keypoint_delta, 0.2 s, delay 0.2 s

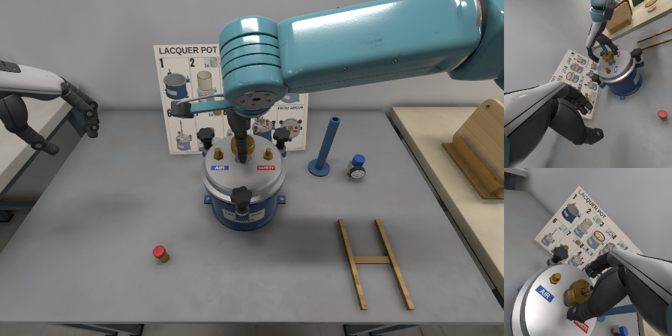R -19 309 336, -1 100 0, -4 0 100, 75, tips 15 0 124, 21 90 126, 4 90 126. L -288 248 271, 0 100 0, -70 0 -72, 42, tips 15 -18 125, 21 -75 125, 4 -75 125. Base. Head 0 50. Camera 1280, 0 77 64, 100 0 0

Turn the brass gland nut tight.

R495500508531500490471500509t500494500i500509500m500510500 L500500500t500500500i500499500m500500500 B500500500
